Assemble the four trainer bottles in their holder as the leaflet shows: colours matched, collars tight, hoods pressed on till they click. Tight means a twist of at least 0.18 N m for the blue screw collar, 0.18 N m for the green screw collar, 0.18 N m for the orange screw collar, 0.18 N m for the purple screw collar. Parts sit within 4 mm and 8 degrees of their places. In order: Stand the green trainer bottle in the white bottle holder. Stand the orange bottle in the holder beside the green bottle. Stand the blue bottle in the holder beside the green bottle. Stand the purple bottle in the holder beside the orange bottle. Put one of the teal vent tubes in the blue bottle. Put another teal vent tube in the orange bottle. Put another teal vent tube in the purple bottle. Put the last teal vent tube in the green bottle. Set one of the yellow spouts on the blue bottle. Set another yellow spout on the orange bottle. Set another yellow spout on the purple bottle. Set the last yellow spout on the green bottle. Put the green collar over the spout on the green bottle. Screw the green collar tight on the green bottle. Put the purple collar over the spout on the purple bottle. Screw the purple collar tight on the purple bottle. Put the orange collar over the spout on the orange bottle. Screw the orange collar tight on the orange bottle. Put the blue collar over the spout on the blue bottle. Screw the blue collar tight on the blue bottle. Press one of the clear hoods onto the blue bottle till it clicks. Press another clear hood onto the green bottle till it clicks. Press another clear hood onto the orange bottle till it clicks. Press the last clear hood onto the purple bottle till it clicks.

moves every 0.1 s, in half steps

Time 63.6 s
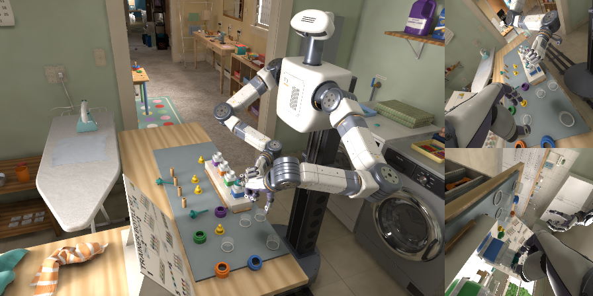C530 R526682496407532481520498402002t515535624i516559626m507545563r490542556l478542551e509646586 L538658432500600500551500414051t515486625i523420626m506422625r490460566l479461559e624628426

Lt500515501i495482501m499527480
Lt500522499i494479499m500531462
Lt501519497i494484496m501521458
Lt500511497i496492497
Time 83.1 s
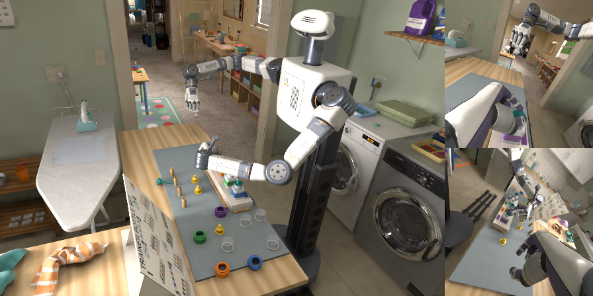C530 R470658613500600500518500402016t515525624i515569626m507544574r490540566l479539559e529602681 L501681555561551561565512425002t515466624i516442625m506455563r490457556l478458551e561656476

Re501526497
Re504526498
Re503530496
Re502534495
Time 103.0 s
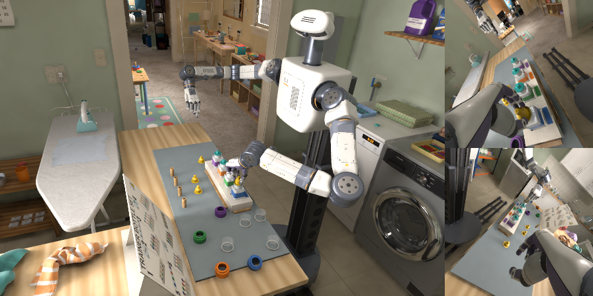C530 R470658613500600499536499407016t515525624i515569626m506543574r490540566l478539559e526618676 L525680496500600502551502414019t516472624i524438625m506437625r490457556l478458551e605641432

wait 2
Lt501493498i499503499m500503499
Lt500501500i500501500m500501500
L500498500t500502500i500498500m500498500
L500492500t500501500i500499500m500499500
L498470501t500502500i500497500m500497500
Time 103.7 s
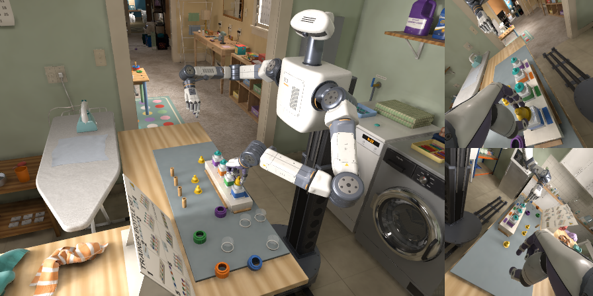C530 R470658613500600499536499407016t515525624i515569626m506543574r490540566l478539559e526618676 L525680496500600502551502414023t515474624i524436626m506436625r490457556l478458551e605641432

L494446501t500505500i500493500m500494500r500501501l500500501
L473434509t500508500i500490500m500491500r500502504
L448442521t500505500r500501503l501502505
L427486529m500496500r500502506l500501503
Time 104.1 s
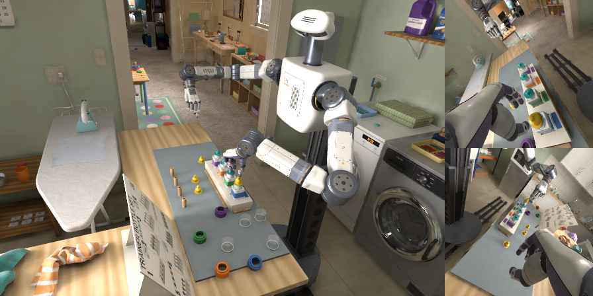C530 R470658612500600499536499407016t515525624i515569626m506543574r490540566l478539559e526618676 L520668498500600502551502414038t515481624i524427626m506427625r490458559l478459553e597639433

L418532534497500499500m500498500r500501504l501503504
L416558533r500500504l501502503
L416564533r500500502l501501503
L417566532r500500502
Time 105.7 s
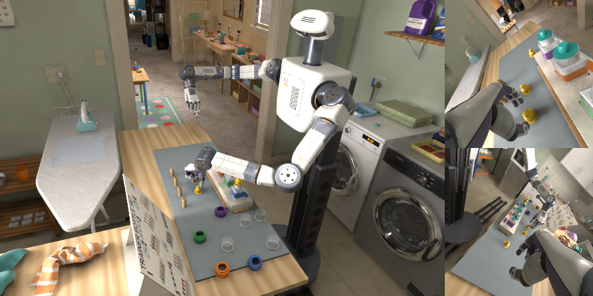C530 R470658613500600499536499407016t515525624i515569626m506543574r490540566l478539559e526618676 L481701513499600500551500414040t515481624i524426626m506426625r490459566l479462559e566651460

L500550500
L497540499i500506500m500505500
L500526500t500496500i500506500m500505500
Li500506500m500505500
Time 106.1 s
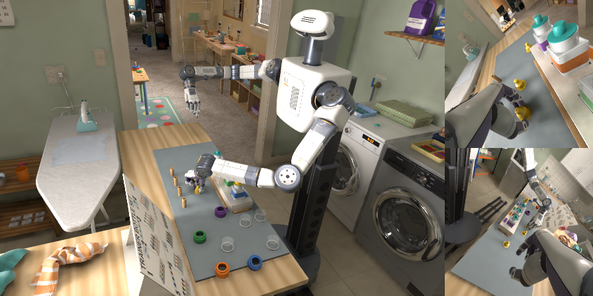C530 R470658613500600499536499407016t515525624i515569626m506543574r490540566l478539559e526618676 L481708513499600500551500414026t515475624i524434626m506433625r490459566l479462559e567653462

Lt500496500i500506500m500505500
Lt500496500i500506500m500505500
Lt500501500i499502500m500505500
Lt500499500i499503500m500501500
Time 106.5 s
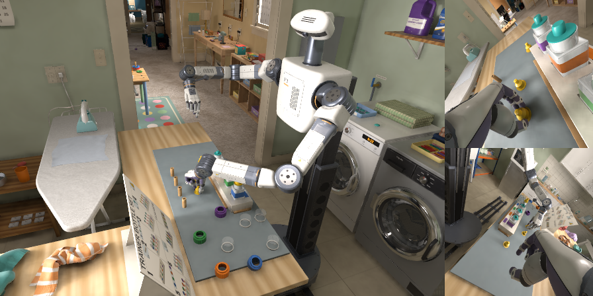C530 R470658613500600499536499407016t515525624i515569626m506543574r490540566l478539559e526618676 L481707513499600500551500414022t515475625i524438626m506438626r490459566l479462559e567653462

Lt500492498i499504498m500502498r500500499l500499500
L501484502t501486497i499506498m500503498r500500497l501499498
L505456506t501485497i499507498m500505498
L520432517t502486497r500500497l501500497
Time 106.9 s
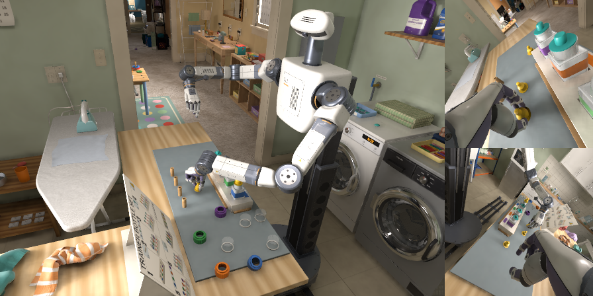C530 R470658613500600499536499407016t515525624i515569626m506543574r490540566l478539559e526618676 L481702514499600500551501414019t515472624i524439626m507437625r490459563l479461557e567652461

L541424531i499509498m499506498r500500497
L556424543i498509497l500500498
L563424551t502486496m499507497r500500497l500500498
L565426552l500500498
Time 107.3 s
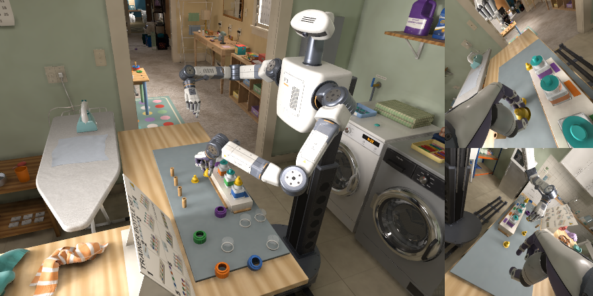C530 R470658613500600499536499407016t515525624i515569626m506543574r490540566l478539559e526618676 L493686523498600500552501414019t515472624i524439626m506438625r491459560l479461555e570651456

L564428550t502485496r500500497l500499498
L565430552m500506498l500499498
L564428553
L554456544r499499498l500499498
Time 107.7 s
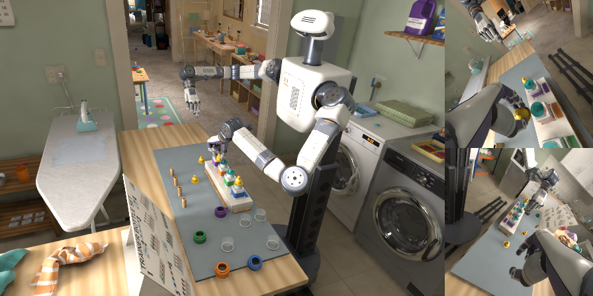C530 R470658613500600499536499407016t515525624i515569626m506543574r490540566l478539559e526618676 L506672533498600500552501414019t515472624i524439626m506438625r491459558l479460552e570650455

L539500532
L522528516
L508522507t501485496r500498499
hold
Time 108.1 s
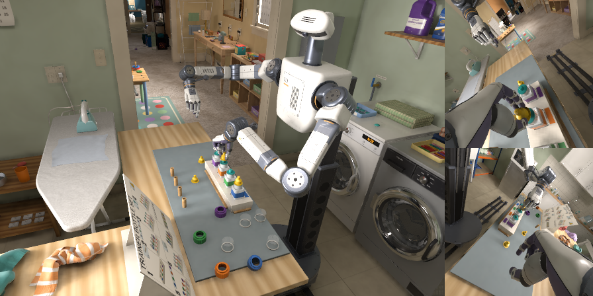C530 R470658612500600499536499407016t515525624i515569626m506543574r490540566l478539559e526618676 L510675536499600500552500414019t515472624i524439626m506438625r490458556l478459551e572652456

hold
hold
L498502501503500496500
L497506504506500495500
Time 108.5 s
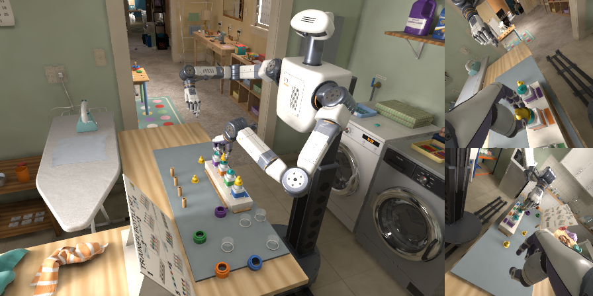C530 R470658613500600499536499407016t515525624i515569626m506543574r490540566l478539559e526618676 L510676536500600501551501414019t514472624i524439626m506438625r490457556l478459551e572653456

L498512501
L500516500
L500518500
L500516500
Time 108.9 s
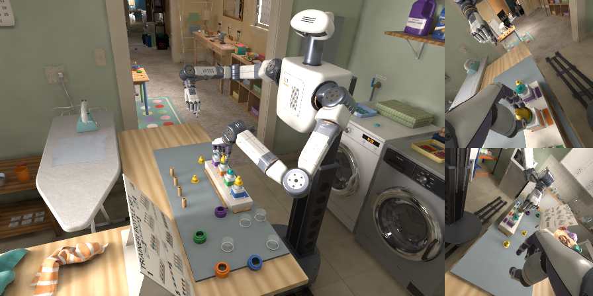C530 R470658613500600499536499407016t515525624i515569626m506543574r490540566l478539559e526618676 L509679536502600502551501414019t514472624i524439626m506438625r490457556l478459551e573654456

L500512500
L500510500
hold
hold
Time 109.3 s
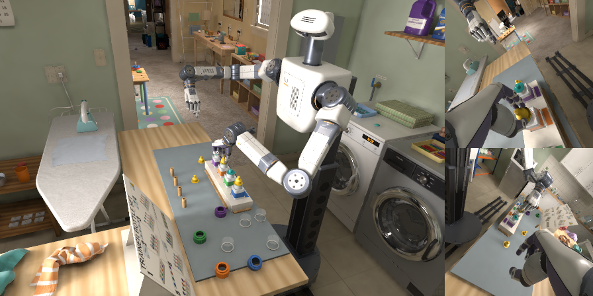C530 R470658613500600499536499407016t515525624i515569626m506543574r490540566l478539559e526618676 L509680536501600503551501414019t514472624i524439626m506438625r490457556l478459551e574654457

hold
L500498500t501492498i499504499m500503499
Lt501500500i500501500m500501500
L500496500t500502500i500498500m500498500
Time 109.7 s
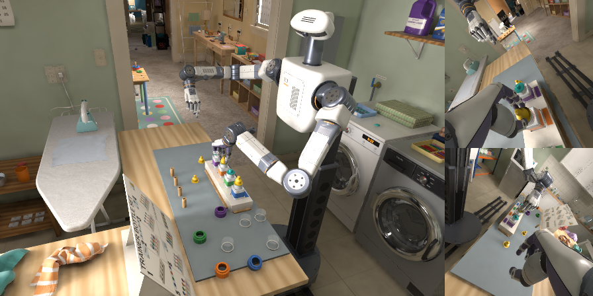C530 R470658613500600499536499407016t515525624i515569626m506543574r490540566l478539559e526618676 L509680536501600502551501414021t515474625i524438626m506437626r490457556l478459551e574654457

L500492500t500501500i500499500m500499500
L500470500t500502500i500497500m500497500
L496450500t500504500i500495500m500495500
L474450498t500509500i500488500m500490500r500501502l501502502
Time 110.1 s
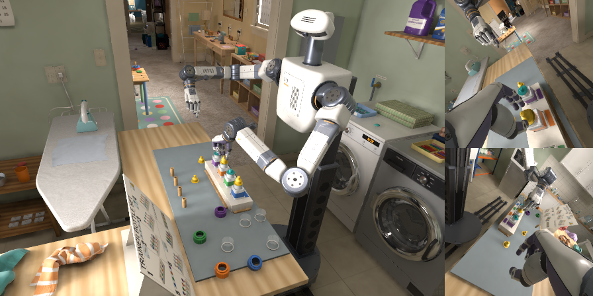C530 R470658613500600499536499407016t515525624i515569626m506543574r490540566l478539559e526618676 L509673536501600503551502414029t515477625i524434626m506433625r490457556l478459551e572652456

L451472496t500505500i500490499r500502506l500502505
L431514493498500501500r500501504l500501504
L422550493r500503504l500500503
L419570492498500501500r500502504
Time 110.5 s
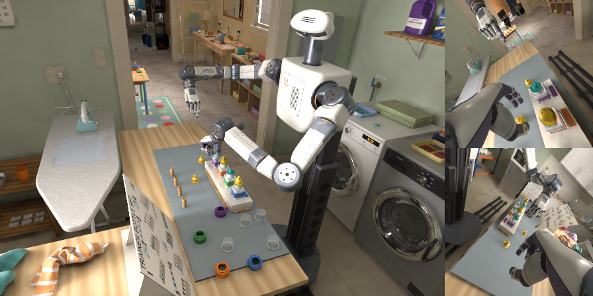C530 R470658613500600499536499407016t515525624i515569626m506543574r490540566l478539559e526618676 L495677535501600502551501414041t515481625i524425625m506426626r490460562l478461556e565650460

L419572492498500501500m501500500l500500502
L418574493
L422572493496500502500r500499501l500500502
L439568496r500499501
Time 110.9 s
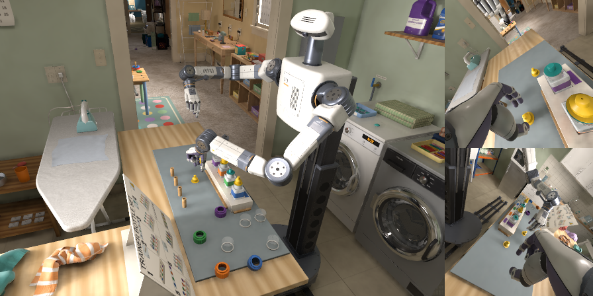C530 R470658613500600499536499407016t515525624i515569626m506543574r490540566l478539559e526618676 L479692534501600500551499414041t515481625i524425625m507426626r490460565l478461558e559650468

L460558496r500499501l501500502
L481536499r500500501
Lr500500501
hold
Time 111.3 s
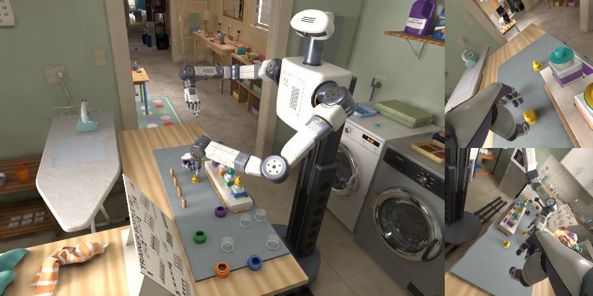C530 R470658613500600499536499407016t515525624i515569626m506543574r490540566l478539559e526618676 L475698534501600500551499414041t515481625i524425625m507426626r490460566l479461559e556651473

hold
L500502500
hold
hold
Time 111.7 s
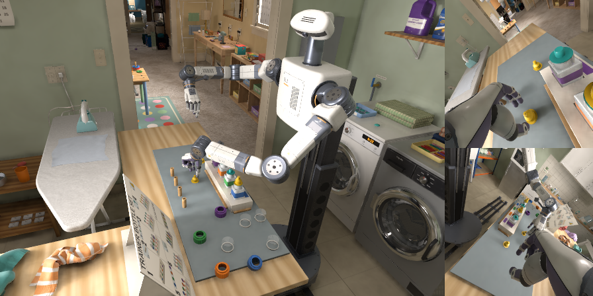C530 R470658613500600499536499407016t515525624i515569626m506543574r490540566l478539559e526618676 L475698533501600500551499414041t515481625i524425625m507426626r490460566l479461559e557651473

L500520500501500502500
L500540500t500494500i500505500m500506500
L500550500
L500542500t500494500i500505500m500506500
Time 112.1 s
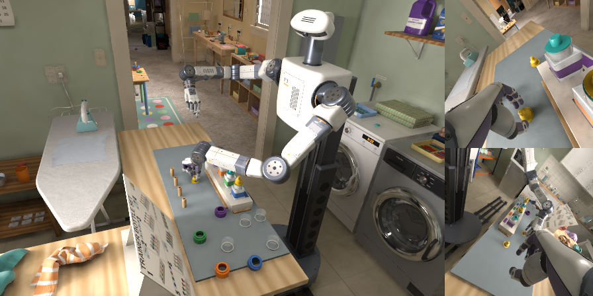C530 R470658613500600499536499407016t515525624i515569626m506543574r490540566l478539559e526618676 L475705533500600500551500414031t515476625i524430625m507431626r490460566l479461559e558653474

L500526500t500495500i500505500m500506500
L500510500t500495500i500505500m500506500
Lt500495500i500505500m500506500
Lt500495500i500505500m500501500
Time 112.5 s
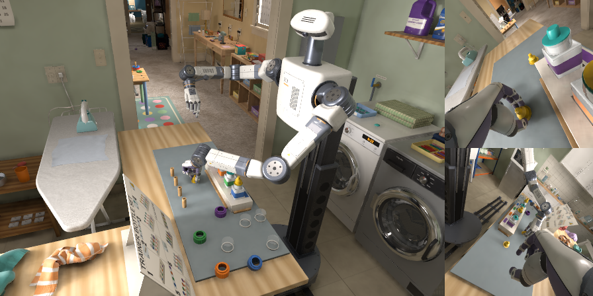C530 R470658613500600499536499407016t515525624i515569626m506543574r490540566l478539559e526618676 L475708533500600500551500414022t515472625i524435625m507437626r490460566l479461559e558654475

Lt500498499i500501500m500502499
Lt501492498i499502499m499504498r500500499l500500499
Lt501487496i499505498m499507497r500500497l500500497
L501484502t502485496i499507498m499508497
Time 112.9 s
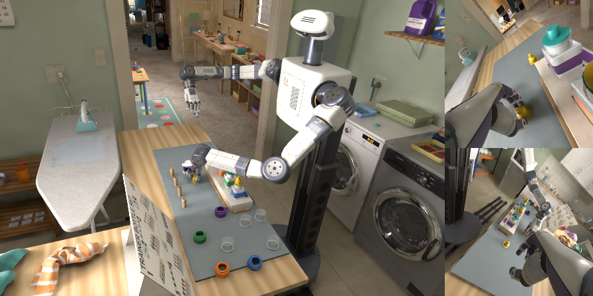C530 R470658613500600499536499407016t515525624i515569626m506543574r490540566l478539559e526618676 L475708533500600500551500414020t515471624i524435625m506437625r490460564l479461558e558654475

L504456503r500500497l501500497
L513430511t501486496r500500497l501499498
L530416523t500488497i499506499m500506498r500500497l501499498e499484471
L546416537t500490497i499505499m500505498r500500497l500500498
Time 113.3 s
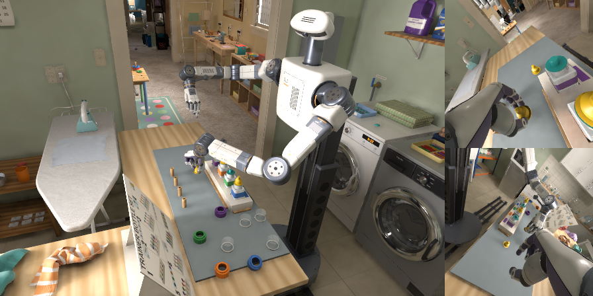C530 R470658613500600499536499407016t515525624i515569626m506543574r490540566l478539559e526618676 L479693537500600500551500414019t515471624i524435625m506438625r490460561l479460555e558652472

L556420547t500489497m500506498r500500497l500500498
L561430552t500487496i499506498l500500498
L564432554t500485496i499507498m500507497r500499498l500499498
L564432554
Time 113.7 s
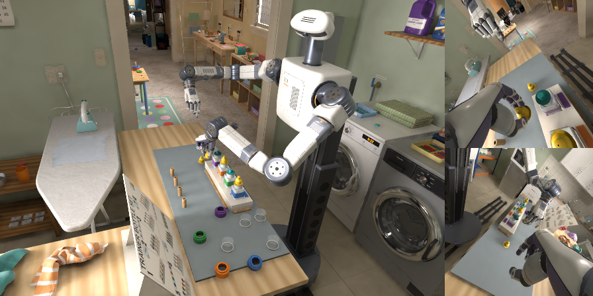C530 R470658613500600499536499407016t515525624i515569626m506543574r490540566l478539559e526618676 L492679547499600500551500414019t515471624i524435625m506438625r491460558l479459552e558651469

L564432554t501486496l500499499
L554460546r499499499l500499499
L537504532
L520530517
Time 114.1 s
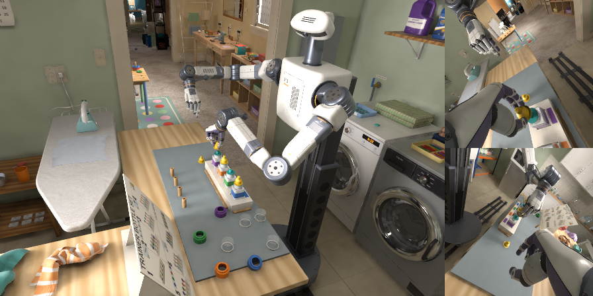C530 R470658613500600499536499407016t515525624i515569626m506543574r490540566l478539559e526618676 L502674555500600500551500414019t515471624i524435625m506438625r490459557l478458551e558651471

Lr500498499
L500506500
hold
hold
L499504498504500500500
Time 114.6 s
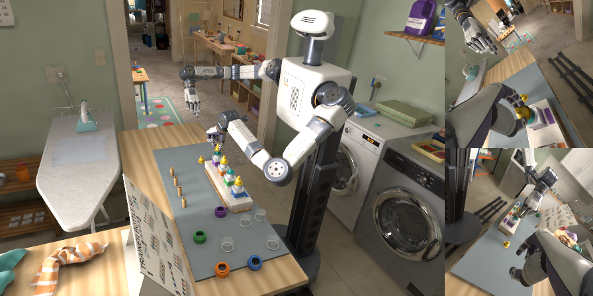C530 R470658613500600499536499407016t515525624i515569626m506543574r490540566l478539559e526618676 L502675556500600500551500414019t515471624i524435625m506438625r490457556l478458551e559653472

L498506496506500499500
L498514496
L499516498
L500520500
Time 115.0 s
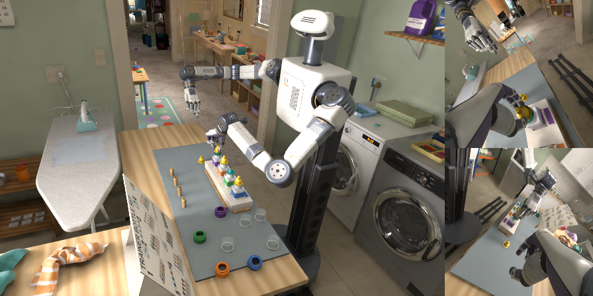C530 R470658612500600499536499407016t515525624i515569626m506543574r490540566l478539559e526618676 L502678555500600503551502414019t515471624i524435625m506438625r490457556l478458551e561654471

L498518501
L500514500
L500510500
hold
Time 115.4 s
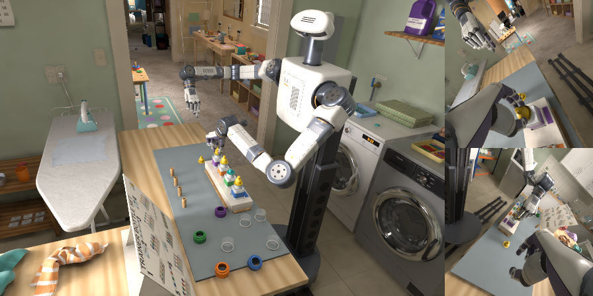C530 R470658613500600499536499407016t515525624i515569626m506543574r490540566l478539559e526618676 L502681555500600503551502414019t515471624i524435625m506438625r490457556l478458551e562655471

hold
hold
L500500500t500493498i499504499m500504499
Lt501500500i500501500m500501500
L500498500t500502500i500498500m500498500
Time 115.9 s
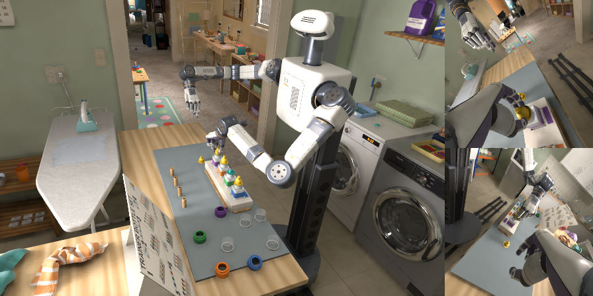C530 R470658613500600499536499407016t515525624i515569626m506543574r490540566l478539559e526618676 L502681555500600503551502414021t515472624i524435625m506437626r490457556l478458551e562655471

L500494500t500501500i500499500m500499500
L500472500t500502500i500497500m500497500
L498446501t500504500i500496500m500494500
L496420505t500508500i500492500m500490500r500500503l500501501
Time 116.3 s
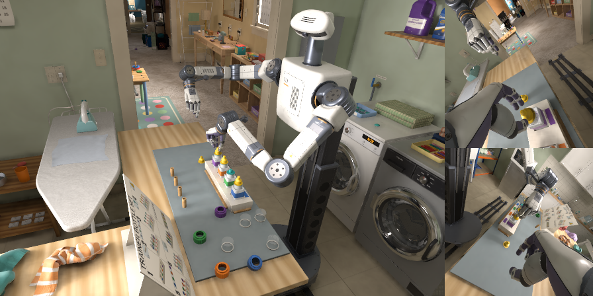C530 R470658613500600499536499407016t515525624i515569626m506543574r490540566l478539559e526618676 L501673555500600503551502414029t515476624i524431625m506432626r490457556l478458551e560653471

L490418512t500506500i500494500r500501504l501502505
L473462530r500502507l500502504
L453518549r500501504l500501506
L445558558497500499500r500500503l500501504
